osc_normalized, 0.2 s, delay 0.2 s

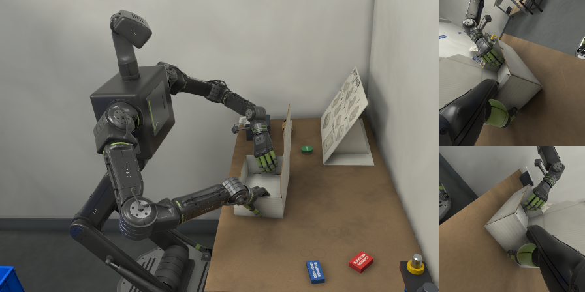R 448 -146 20, 35 7 -93, -2 100 7, 5, tips 14 50 123, 21 70 125, 4 70 125, -12 70 122, -27 70 109. L 449 131 26, 35 -8 -93, 3 100 -7, 3, tips 16 -42 122, 23 -59 125, 5 -61 124, -12 -61 121, -27 -62 109. Base. Camera 627 -1203 884, -23 85 -48, 97 20 -11

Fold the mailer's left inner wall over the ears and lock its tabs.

[-0.003, 0.001, 0.002, 0.000, 0.000, 0.000, 1.00, 0.000, 0.000, 0.000, 0.000, 0.000, 0.000, 0.000, 0.000, 0.000, 0.000, 0.000, 0.000, 0.000, 0.000, 0.000, -0.002, -0.005, -0.047, 0.000, 0.000, 0.000, 1.00, -0.005, 0.065, 0.034, 0.003, -0.033, 0.015, -0.002, -0.019, 0.006, 0.000, 0.000, 0.000, 0.006, -0.001, 0.003, 0.000, 0.000, 0.000]
